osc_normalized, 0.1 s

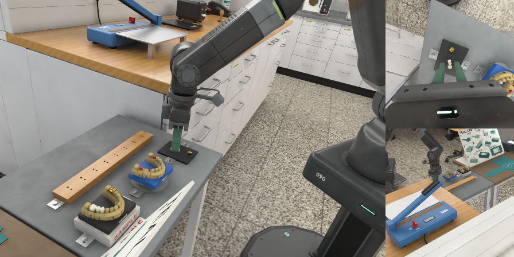R 483 -318 29, 0 0 -100, 54 84 0, 24. Camera 826 195 429, -53 -69 -49, -83 53 14

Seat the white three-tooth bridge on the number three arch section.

[-0.001, 0.000, -0.014, 0.000, 0.000, 0.000, 0.56]
